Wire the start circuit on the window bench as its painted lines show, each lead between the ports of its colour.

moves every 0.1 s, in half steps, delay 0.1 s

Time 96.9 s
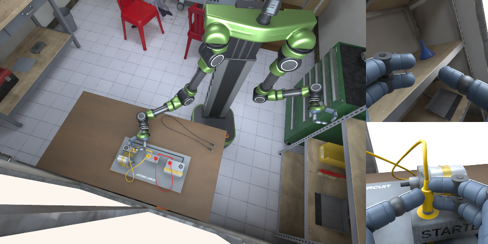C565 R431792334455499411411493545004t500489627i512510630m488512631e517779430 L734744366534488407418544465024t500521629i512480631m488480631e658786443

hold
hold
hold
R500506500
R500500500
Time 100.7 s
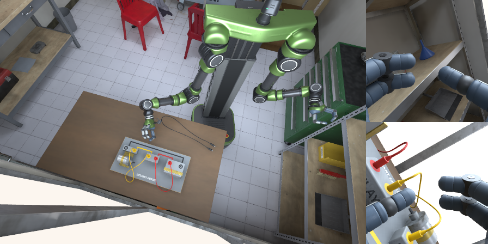C565 R461776347506494400469405503024t500479630i512520631m488520631e528783437 L734744366534488407418545465024t500521629i512480631m488480631e658786443

R582508510518466554500
R582508510516466553500
R583508508516464553500
R585506506516464553500
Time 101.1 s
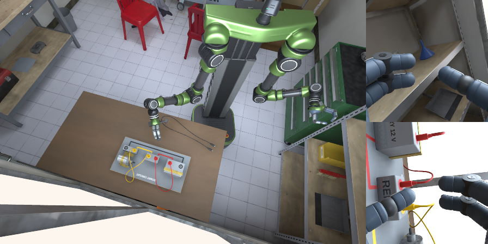C565 R476778348526511404504401490024t500479630i512520631m488520631e533784438 L734744366534488407418545465024t500521629i512480631m488480631e658786443

R585506506516462551500
R585504506514460551500
R583504506513460548500
R583504506513460548500
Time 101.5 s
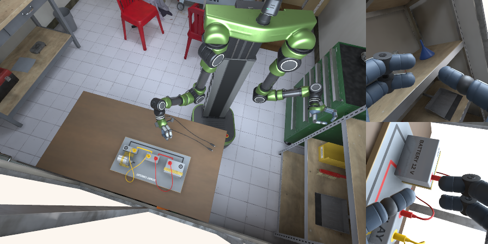C565 R492780349542531415538409486024t500479630i512520631m488520631e538785439 L734744366534488407418545465024t500521629i512480631m488480631e658786443

R583502506513458548500
R585502504511456548500
R583502504509454547500
R582502501509454547500
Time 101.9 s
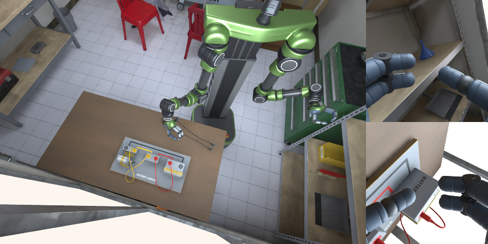C565 R508781350550551430567426494024t500479630i512520631m488520631e542785440 L734744366534488407418545465024t500521629i512480631m488480631e658786443

R582500501510454546500
R582500501508454545500
R582500503506452543500
R582500503506452543500
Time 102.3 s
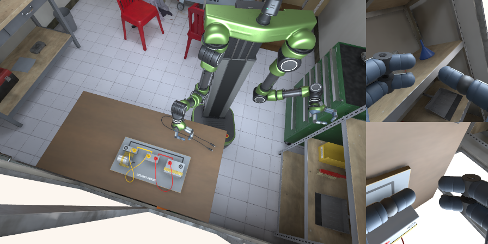C565 R523782350551569449584448512024t500479630i512520631m488520631e545786440 L734744366534488407418545465024t500521629i512480631m488480631e658786443

R582498501506450543500
R582498501506450543500
R580500501505450540500
R580500501505450540500
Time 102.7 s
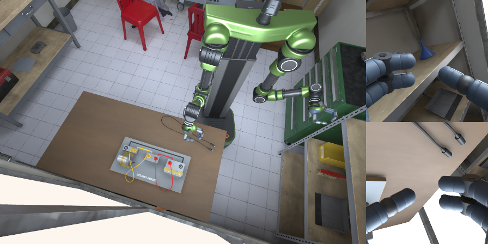C565 R537782350543584467588470538024t500479630i512520631m488520631e547786439 L734744366534488407418545465024t500521629i512480631m488480631e658786443

R580502501505450540500
R582504501505450540500
R582508501507450541500
R580512503507450541500
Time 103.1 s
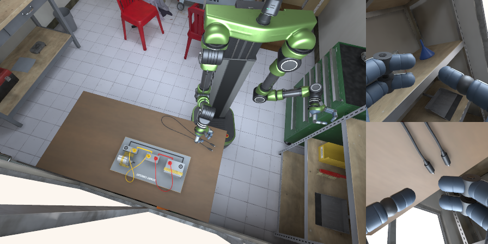C565 R552783351528594481577490564024t500479630i512520631m488520631e549785437 L734744366534488407418545465024t500521629i512480631m488480631e658786443

R573518503511452540500
R563526503513458538500
R541538500517468533500
R521546499516478527500
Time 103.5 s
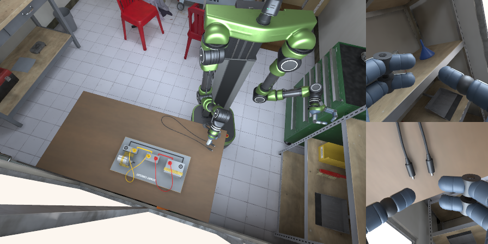C565 R563788351507600494558501582024t500479630i512520631m488520631e552785435 L734744366534488407418544465024t500521629i512480631m488480631e658786443

R506536501513488515500
hold
hold
hold
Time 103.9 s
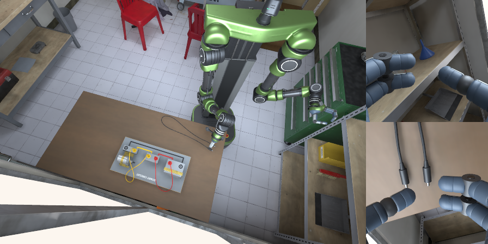C565 R564793351500600500553500585024t500479630i512520631m488520631e553785434 L734744366534488407418544465024t500521629i512480631m488480631e658786443

hold
hold
R498500501
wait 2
R496538501t500502499i500499499m500499499
R496574499t500506497i500496498m500496498
R496586501t500503499i500498500m500498500
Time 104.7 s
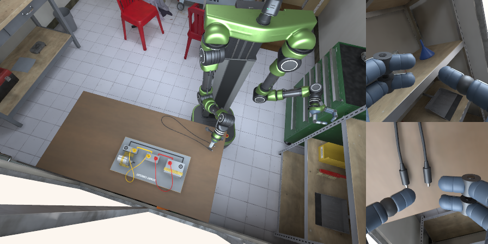C565 R563796351500600500553500584022t500480629i512520630m488519630e551785438 L734744366534488407418544465024t500521629i512480631m488480631e658786443

R498568501t500506497i500495499m500495499
R500544502t500498502i500500501m500500501
R500530502
R500518502
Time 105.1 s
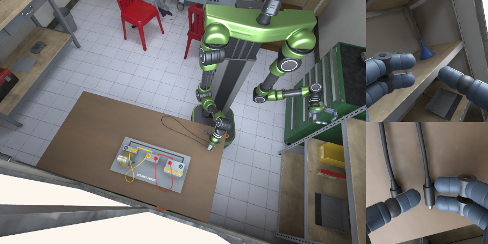C565 R563808351500600500553500584016t500483628i512516630m488516630e550786442 L734744366534488407418545465024t500521629i512480631m488480631e658786443

R500512502
hold
hold
Rt500503501i500495500m500495500
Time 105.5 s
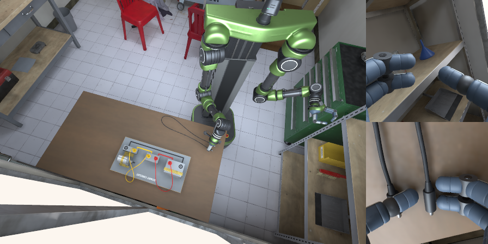C565 R563810351500600499554501584018t500482628i512517630m488517630e550786443 L734744366534488407418544465024t500521629i512480631m488480631e658786443

hold
Rt500503501i500495500m500495500
Rt500503501i500495500m500495500
Rt500503501i500495500m500495500
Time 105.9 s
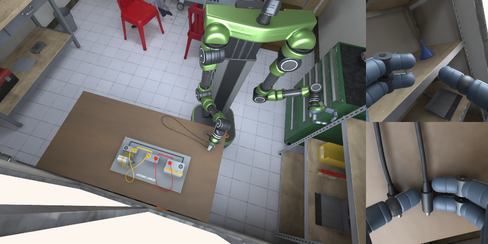C565 R563810350500600499554501584010t500485628i512512630m488513630e550786443 L734744366534488407418544465024t500521629i512480631m488480631e658786443

Rt500498501i500495500m500501500
R499506504t500501500i500499499m500498499
Rt500507497i500496497m500495497
Rt500511493i500493495m500491495
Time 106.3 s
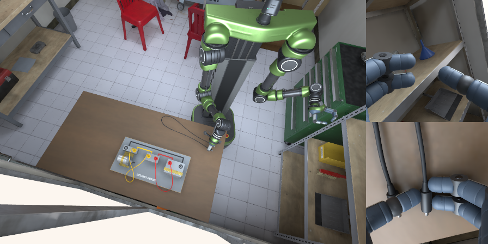C565 R563810350500600499554501584008t500486628i512510630m488511630e550786443 L734744366534488407418544465024t500521629i512480631m488480631e658786443

Rt500512493i500491495m500490495
hold
hold
R500492502
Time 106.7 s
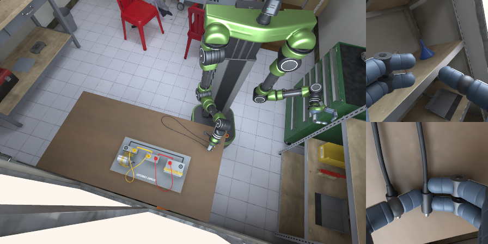C565 R563810351500600500553500584005t500488627i512509629m488511629e550786443 L734744366534488407418544465024t500521629i512480631m488480631e658786443

R500480502
R498468501496506491500
R497462503492512482500
R495462505491520469500
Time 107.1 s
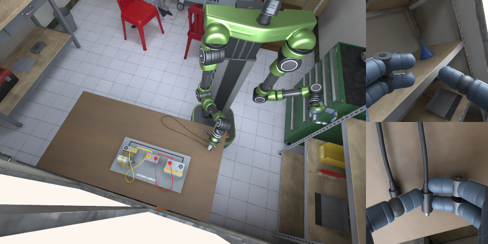C565 R563806350505600498556499583005t500488627i512510630m488511631e550786442 L734744366534488407418544465024t500521629i512480631m488480631e658786443

R495466505493526459500
R493464502495532452500
R491460502494534447500
R487452501495536445500
